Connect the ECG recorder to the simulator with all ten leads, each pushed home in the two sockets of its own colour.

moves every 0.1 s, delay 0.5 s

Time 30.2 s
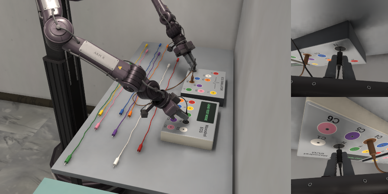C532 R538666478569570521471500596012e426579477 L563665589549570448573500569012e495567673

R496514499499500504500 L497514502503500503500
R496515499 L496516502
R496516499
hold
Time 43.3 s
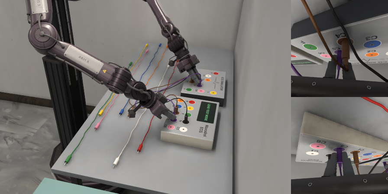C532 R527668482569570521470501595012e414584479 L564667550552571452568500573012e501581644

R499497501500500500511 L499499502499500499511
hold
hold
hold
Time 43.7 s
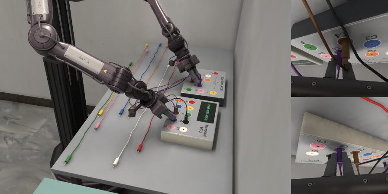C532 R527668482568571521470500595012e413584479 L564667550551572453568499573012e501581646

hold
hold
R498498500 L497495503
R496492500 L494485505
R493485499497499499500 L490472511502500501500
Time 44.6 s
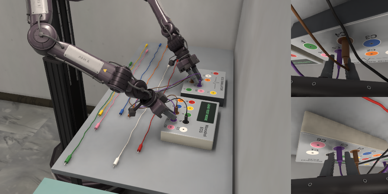C532 R527667482567571521470500595023e412584478 L563666550552571452568499573022e501580647

R483477504483490500500 L485493553515505506500
R480482508482491500500 L485501556515506507500
R477488513482491500500 L484504557515507507500
R476493516482491500500 L484504557514508507500
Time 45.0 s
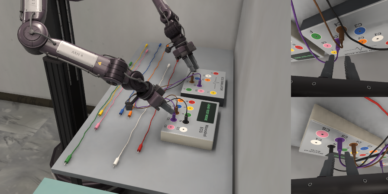C532 R522657481567573516464512592023e403579472 L557650560549578460569494572023e502570662

R476498518482491501500 L485504557513509507500
R477502519482492501500 L485504557513510506500
R477504518482492501500 L485504557512511506500
R477505519482492502500 L485504556511512506500
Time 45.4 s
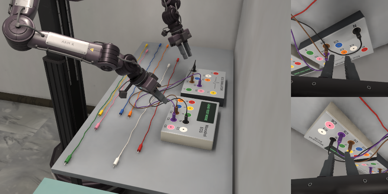C532 R516649483565576507453533582023e397574468 L551647580541588474574485566023e501563670

R477504518482493503500 L485504556511512506500
R477505518482493505500 L484504555511512505500
R478507518482494508500 L484504555511512505500
R478508518484496511500 L485504555511513504500
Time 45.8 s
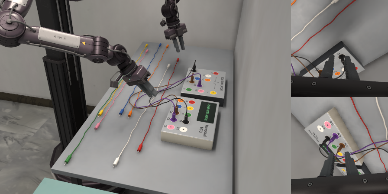C532 R505647490564577495442552563023e391571467 L545649605530595488584480551023e498553680

R478510517487497514500 L485506555511513504500
R480512517490498516500 L485509554511512504500
R481515516491499517500 L485513554512512503500
R481517515492499518500 L486517552512512503500
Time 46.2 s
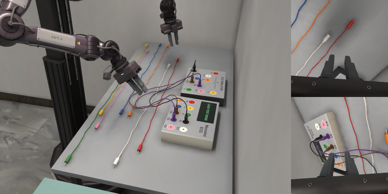C532 R495649498561577481433563539023e389572468 L538651630520598500593481532023e494543687

R481518514493499519500 L485521551513511503500
R482520513493500519500 L486522550513510502500
R483521512493500518500 L486523549513510502500
R485520511493499518500 L486522547515509503500
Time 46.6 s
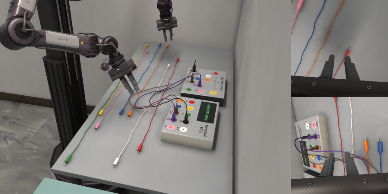C532 R486654506546583468419554523023e395577471 L532654654515598513598484510023e490534691

R486519510492499518500 L487520542516508503500
R489515508493499517500 L490516533514506502500
R492509506494499513500 L493510523511504502500
R494505503496499508500 L496505512508502501500
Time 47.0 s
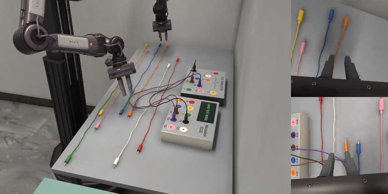C532 R479662512522588458407532517023e403585479 L526663677514595529599488490023e489534692

L497501504504501500500
R499500499500500501500
hold
R499500500
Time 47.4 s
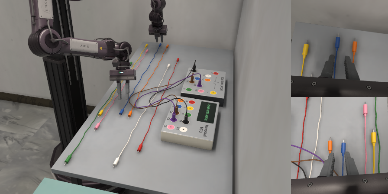C532 R473670517499586448401507513023e409592490 L521672696515587547597496477023e489542690

hold
hold
L500499498
hold
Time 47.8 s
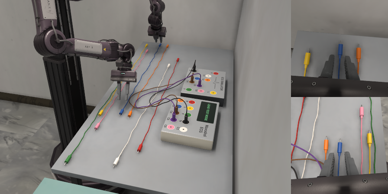C532 R472671518493583445401500512023e412593493 L520673699515584553597499474023e489545690

hold
hold
R497506490493500501500 L501505510507500498500e505512493
R496513482487500501500 L504510519513500497500
R498518483487500501500 L505512516513500497500
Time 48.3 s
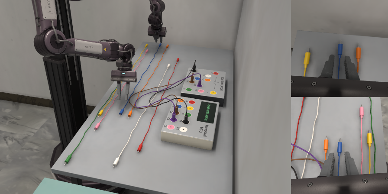C532 R472671518493583445401500512023e412593493 L520674699515584553597499474023e489545690

R498519488490500501500 L502512512511499498500
R498518494494499501500 L500513506507500498500
R498514498 L499513501
R498508500 L498507499
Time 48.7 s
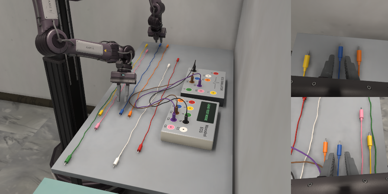C532 R471674515492579439401500512023e413593493 L521675702516580558597499474023e490547688

hold
L499501499
R498502500501500500478 L499501499500500500478
hold
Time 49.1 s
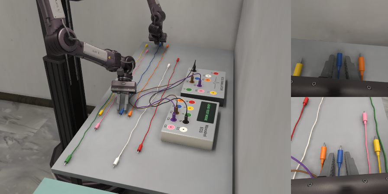C532 R471682511492570429401500512023e420593497 L523681706518571568597500474023e491558683

hold
hold
hold
hold
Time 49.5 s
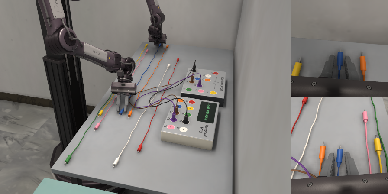C532 R471682511492570429401500512023e421594498 L522682706518570569597500474022e491559682

hold
R499502499
hold
hold
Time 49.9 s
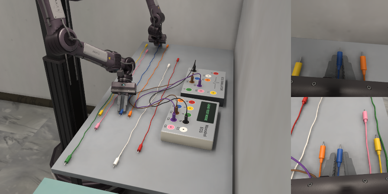C532 R471682511492570430401500512012e421594498 L522682706518570569597500474012e491560682

R499496499 L500489498
R499489499501500499500 L500477495498499500500
R501478499503499494500 L502465483495497499500
R503471499506497488500 L503460466491495498500
R506469498509496484500 L505463454488494496500
R511471497511496481500 L507470447485492496500
R515473498512496480500 L508476445483491496500
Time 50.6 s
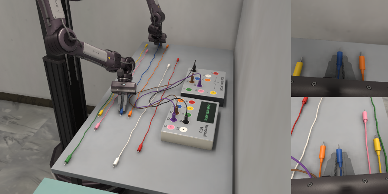C532 R471681511492571430401500511012e421594498 L523679705518571568597500474012e491558683

R518475499513496481500 L508479444483491496500
R521477499514496481500 L507483443483492496500
R522479498515497481500 L507486443483492496500
R524481497516498482500 L507488442483491496500
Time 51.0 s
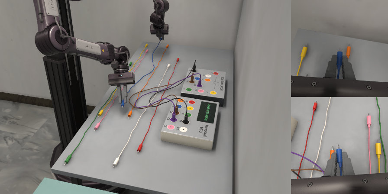C532 R474669511509578438402518508012e417588485 L525664690517580558598492482012e491546688

R525483497517499482500 L508490441483491496500
R526485498517500483500 L508491441483492495500
R527486498518501484500 L508491441483492495500
R528487498519503486500 L507491441482492496500
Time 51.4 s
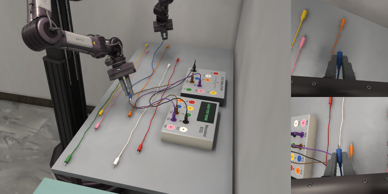C532 R483658510536582456411544509012e413577471 L528656665516591538599484498012e491541689

R528488497520504488500 L508491441482492496500
R529490497521506489500 L508492441483492495500e507513490
R529491497521508491500 L508491442483491495500
R529491498521509494500 L511491442483491496500
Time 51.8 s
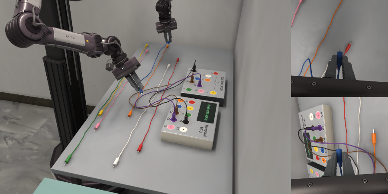C532 R495651509557579477425562523012e404572466 L532652639518597516596479516012e493543687

R530492497521510496500 L514492444483492496500
R530495497521512498500 L522492447483492495500
R530497498521512500500 L529493450483492495500
R529502498521512502500 L536495454483492495500
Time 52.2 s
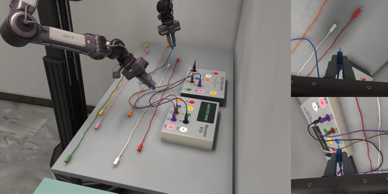C532 R508647508570571495439563548012e400570465 L536648613524597493592479534012e495549684

R527509498521511504500 L539499458483492495500
R521515499521511505500 L535508465482491495500
R513517499520510506500 L528517473483491495500e499521481
R506514499517508506500 L517519484486493496500
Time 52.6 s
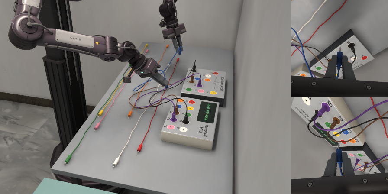C532 R521644506573568505452546575012e404574467 L545645589532591473585485550012e498557678

R502509500512505505500 L507516493490495496500
R500504500506503502500 L501510499494498498500
R499500500502501500500 L499503501498500499500
hold
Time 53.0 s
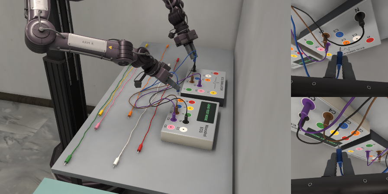C532 R533649506571569515465516592012e412579473 L561647571542579455577495564012e499566670

hold
hold
L499499500
hold
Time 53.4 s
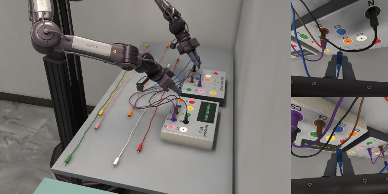C532 R534653506568571521471500596012e415581476 L564652568548571448573500568012e497572666

R499505501 L498504500
R498514501 L497514500
R498520501 L497520500
R499520501 L499520500
R499517500 L499517500
R499512500 L498513500
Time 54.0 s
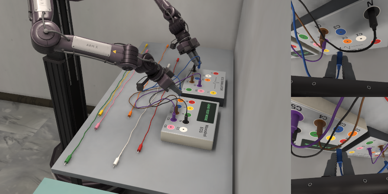C532 R534653505568570521471500596012e415582476 L564653568548571448573500568012e497572666

R498509500 L498508501
R498507500 L498506500
R499504500 L499504500
hold
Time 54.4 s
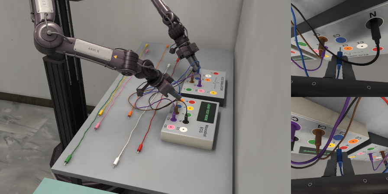C532 R534661506568570521471500596012e417583479 L564660568548571448573500568012e496575663

hold
R499505499500500501500 L499505500
R498511499 L498510501
R498514499 L498514501501500501500
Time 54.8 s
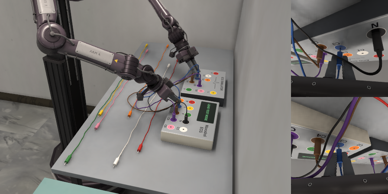C532 R534665506568570521471500596012e418585480 L564665568548571448573500568012e495577661

R497514499499500502500 L498514501
R497516499 L497516501502500503500
R497515499499500504500 L497517502503500503500
R496515499 L497514502
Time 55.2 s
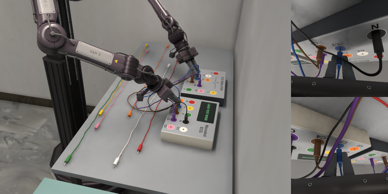C532 R534666506568570521470500596012e418585481 L564665568549570448573500568012e495578660

R496516499 L496515502503500503500
R496516499499500505500
hold
hold
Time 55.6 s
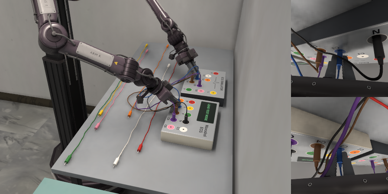C532 R534668506569569521470501596012e420585482 L564667568549570448573500569012e495579658

R497507499499500503500 L497508501502501502500
R498500500500500502500 L498502500
R499499500 L499500500501500501500
hold
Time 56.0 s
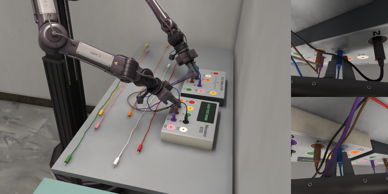C532 R534668506569569521470500596012e420585483 L564667568549569448573500569012e495579658

hold
L498498500
hold
hold
